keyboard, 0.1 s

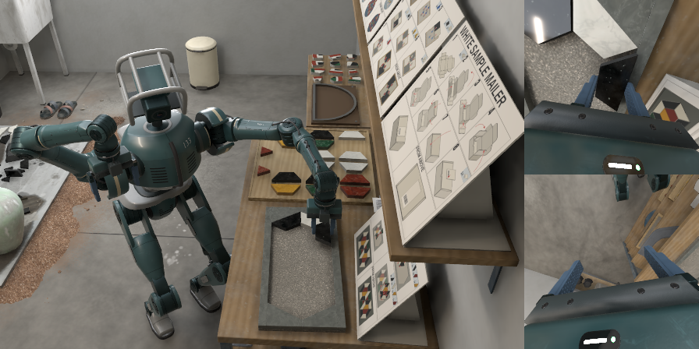R -446 970 1193, 0 100 0, 82 0 57, 110. L 170 1238 1282, 0 100 0, 100 0 -6, 48. Base. Camera 2130, -2 61 79, 100 3 0

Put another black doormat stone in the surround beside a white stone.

L> f1 w1 x10
